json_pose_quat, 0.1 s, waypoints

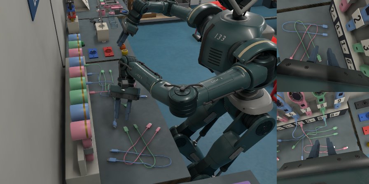R 450 -335 213, 52 0 -85, 0 -100 0, 23. L 519 118 108, 23 46 -86, 89 -46 -1, 30. Base. Camera 627 926 791, -17 -80 -57, -98 22 -1
{"right": {"position": [0.450, -0.335, 0.213], "rotation": [0.000, -0.963, -0.001, -0.270], "gripper": 0.023}, "left": {"position": [0.519, 0.118, 0.108], "rotation": [0.141, -0.825, -0.498, -0.227], "gripper": 0.030}, "base": [0.000, 0.000, 0.000]}

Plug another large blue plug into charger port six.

{"right": {"position": [0.436, -0.349, 0.219], "rotation": [0.002, -0.962, -0.004, -0.272]}, "left": {"position": [0.537, 0.059, 0.077], "rotation": [0.166, -0.754, -0.602, -0.204]}}
